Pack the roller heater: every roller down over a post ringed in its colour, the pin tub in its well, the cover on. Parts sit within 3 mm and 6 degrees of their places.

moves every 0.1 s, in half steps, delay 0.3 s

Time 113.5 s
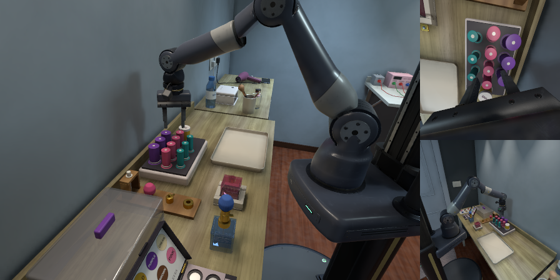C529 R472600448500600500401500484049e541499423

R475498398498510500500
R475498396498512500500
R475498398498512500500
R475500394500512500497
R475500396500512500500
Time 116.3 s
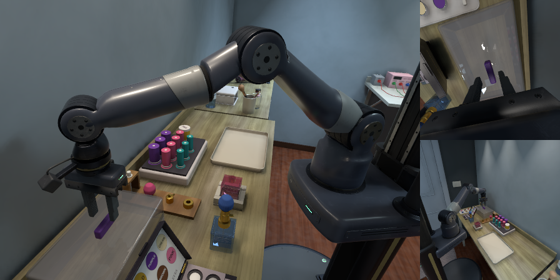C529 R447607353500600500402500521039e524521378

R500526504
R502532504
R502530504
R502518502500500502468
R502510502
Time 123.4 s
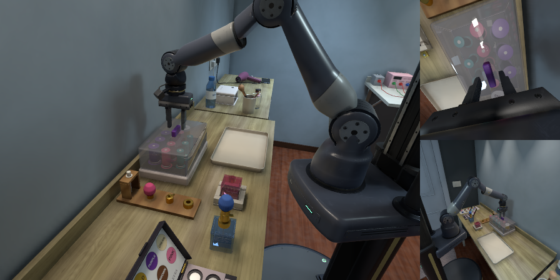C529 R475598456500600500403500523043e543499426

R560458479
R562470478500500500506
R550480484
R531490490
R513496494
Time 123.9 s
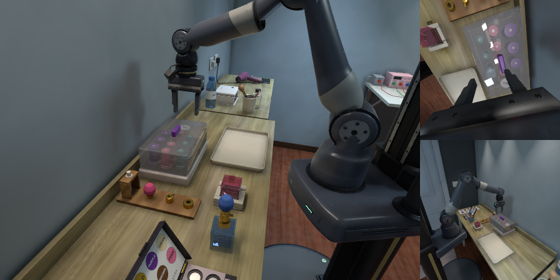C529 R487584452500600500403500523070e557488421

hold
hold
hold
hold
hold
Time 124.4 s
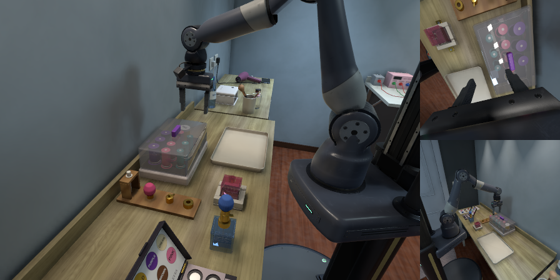C529 R491583450500600500403500523070e560486419

hold
hold
hold
hold
hold
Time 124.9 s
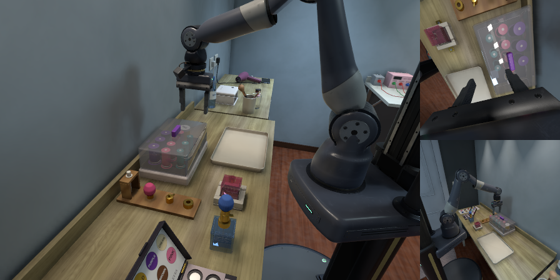C529 R491583450500600500403500523070e560486419

done
